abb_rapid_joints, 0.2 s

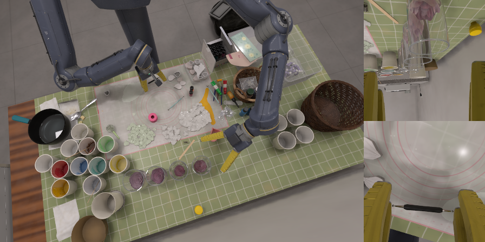R joints 44 7 -81 118 98 -136 -57, 327 85 72, 1 7 -100, 46 -89 -6, 85. L joints 55 52 -60 75 129 -61 -44, 716 329 178, 38 -68 -62, 88 48 0, 110. Camera 795 225 931, -29 -1 -96, 5 100 -3
T_ROB_R: MoveAbsJ [44.2,7.1,-81.0,118.0,98.3,-135.9,-57.4], vmax, fine, tool0;
T_ROB_R: g_MoveTo 84.6;
T_ROB_L: MoveAbsJ [54.9,51.7,-60.1,74.6,128.7,-60.6,-43.6], vmax, fine, tool0;
T_ROB_L: g_MoveTo 110.0;

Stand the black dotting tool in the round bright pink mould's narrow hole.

T_ROB_R: MoveAbsJ [40.8,8.9,-70.0,117.1,92.8,-131.3,-66.4], vmax, fine, tool0;
T_ROB_R: g_MoveTo 78.5;
T_ROB_L: MoveAbsJ [55.2,52.9,-61.1,78.4,127.7,-61.0,-41.9], vmax, fine, tool0;
T_ROB_L: g_MoveTo 69.9;
